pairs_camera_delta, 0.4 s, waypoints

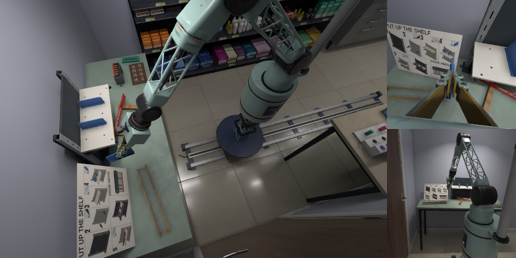R -362 120 893, -56 61 57, -40 -79 46, 3. Base. Camera 1121, 2 -45 -89

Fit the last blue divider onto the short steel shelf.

position x=-110 y=-116 z=-56 rotation rx=+1.9 ry=+1.7 rz=+5.0 grip=-2 | base forward=+0 left=+0 turn_left=+0.0
